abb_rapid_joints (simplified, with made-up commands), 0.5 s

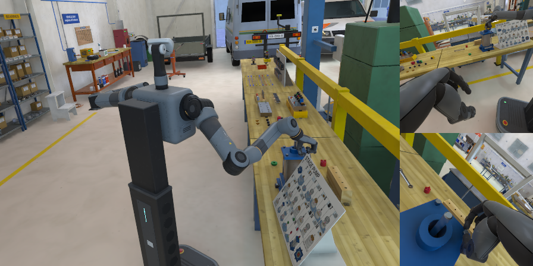R joints -19 47 18 113 23 -70 46, 442 -586 223, 5 -5 -100, 73 -68 7, 1, tips 16 33 108, 25 56 108, 6 44 70, -13 41 62. L joints -39 76 35 118 124 -77 -37, 334 381 284, -33 -27 -91, -65 76 0, 15, tips 17 -24 124, 25 -69 125, 6 -44 75, -13 -40 67. Torso joints 802. Base. Camera -907 -1045 933, 70 60 -38, 63 -77 -7
T_ROB_R: MoveAbsJ [-19.1,47.5,17.7,112.6,23.0,-69.6,45.7], v10, fine, tool0;
T_ROB_R: g_MoveTo 0.8;
T_ROB_R: Set_thumb [16.5,32.6,107.8];
T_ROB_R: Set_index [24.8,56.1,108.4];
T_ROB_R: Set_middle [5.6,43.7,70.1];
T_ROB_R: Set_ring [-13.2,40.5,62.3];
T_ROB_L: MoveAbsJ [-39.0,76.3,34.6,117.9,123.8,-77.3,-36.6], v10, fine, tool0;
T_ROB_L: g_MoveTo 15.4;
T_ROB_L: Set_thumb [16.6,-24.3,123.5];
T_ROB_L: Set_index [25.5,-68.6,125.3];
T_ROB_L: Set_middle [5.6,-43.8,74.8];
T_ROB_L: Set_ring [-13.1,-40.1,67.2];
Set_torso [802.1];
Set_base [0.0,0.0,0.0];

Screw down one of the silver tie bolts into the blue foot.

T_ROB_R: MoveAbsJ [-23.4,51.2,21.7,111.8,38.4,-60.6,27.1], v40, fine, tool0;
T_ROB_R: g_MoveTo 8.5;
T_ROB_R: Set_thumb [16.9,27.5,107.2];
T_ROB_R: Set_index [25.0,62.2,107.6];
T_ROB_R: Set_middle [5.6,43.7,72.0];
T_ROB_R: Set_ring [-13.2,40.6,64.1];
T_ROB_L: MoveAbsJ [-38.7,76.5,34.3,117.9,123.9,-77.1,-36.4], v10, fine, tool0;
T_ROB_L: g_MoveTo 15.7;
T_ROB_L: Set_thumb [16.7,-24.3,123.5];
T_ROB_L: Set_index [25.1,-68.7,125.3];
T_ROB_L: Set_middle [5.6,-43.3,75.0];
T_ROB_L: Set_ring [-13.1,-39.9,67.3];
